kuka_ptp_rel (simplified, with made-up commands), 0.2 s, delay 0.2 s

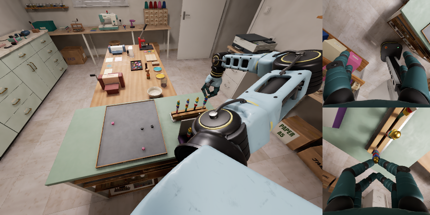R joints 59 121 -84 84 -74 70 146, 184 -699 157, 0 -4 -100, 100 -8 0, 5, tips 18 -11 130, 19 10 131, -19 5 130, -19 -5 130. L joints 123 70 -96 109 -71 110 -49, 402 317 359, 0 0 -100, 0 -100 0, 112, tips 19 66 131, 19 -66 131, -19 -66 131, -19 66 131. Torso joints 737. Base. Head -54 46. Camera 99 -68 618, 40 -56 -72, -81 -58 0

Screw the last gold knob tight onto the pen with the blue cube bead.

R: PTP_REL {A1 -0.30, A2 0.91, A3 1.92, A4 0.39, A5 0.10, A6 1.74, A7 -0.29}
R: GRIP(13.1)
R: SET_thumb({thumb_x -0.1, thumb_y -5.6, thumb_z 0.7})
R: SET_index({index_x 0.0, index_y 7.1, index_z 1.6})
R: SET_middle({middle_x 0.0, middle_y 6.8, middle_z 1.3})
R: SET_ring({ring_x 0.0, ring_y -6.7, ring_z 1.4})
L: PTP_REL {A1 0.00, A2 -0.05, A3 0.00, A4 0.01, A5 0.02, A6 -0.01, A7 0.06}
